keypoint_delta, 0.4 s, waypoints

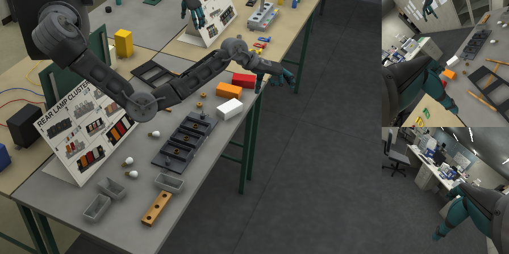R 286 930 1237, 25 97 -2, 97 -25 0, 96, tips 15 -12 123, 24 105 124, 6 106 125, -10 40 66. L -7 983 1804, 0 100 0, -57 0 82, 96, tips 15 12 123, 21 -106 124, 4 -106 125, -13 -107 122. Base. Camera 1280, 0 67 74, 100 0 0

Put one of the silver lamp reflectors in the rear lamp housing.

R448554422620490450572401485t500500500i499500500m500500500r500500500 L500500500 B500500500
